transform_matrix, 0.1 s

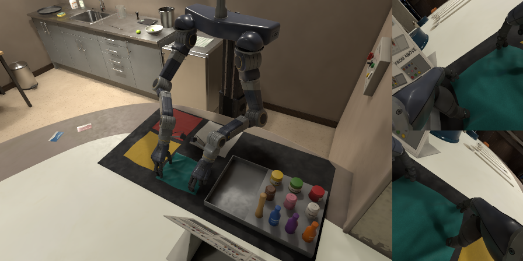R 575 106 19, -2 10 -99, 96 27 1, 80, tips 15 2 125, 23 100 126, 6 94 125, -10 40 65, -21 39 59. L 527 283 19, 3 -10 -99, -98 -20 -1, 83, tips 15 2 124, 24 -96 125, 6 -96 125, -10 -40 66, -21 -39 59. Base. Camera 1011 797 989, -51 -53 -67, -69 72 -4
right matrix: -0.265 0.964 -0.019 0.575 0.959 0.265 0.099 0.106 0.100 0.008 -0.995 0.019; gripper: 0.080; thumb: 0.015 0.002 0.125; index: 0.023 0.100 0.126; middle: 0.006 0.094 0.125; ring: -0.010 0.040 0.065; little: -0.021 0.039 0.059
left matrix: 0.197 -0.980 0.033 0.527 -0.975 -0.199 -0.102 0.283 0.106 -0.012 -0.994 0.019; gripper: 0.083; thumb: 0.015 0.002 0.124; index: 0.024 -0.096 0.125; middle: 0.006 -0.096 0.125; ring: -0.010 -0.040 0.066; little: -0.021 -0.039 0.059
base: 0.000 0.000 0.000

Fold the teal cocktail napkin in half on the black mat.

right matrix: -0.265 0.964 -0.018 0.574 0.959 0.265 0.099 0.106 0.100 0.009 -0.995 0.017; gripper: 0.084; thumb: 0.015 -0.003 0.124; index: 0.023 0.097 0.125; middle: 0.006 0.096 0.125; ring: -0.010 0.040 0.067; little: -0.021 0.039 0.060
left matrix: 0.196 -0.980 0.034 0.526 -0.975 -0.199 -0.101 0.283 0.106 -0.013 -0.994 0.017
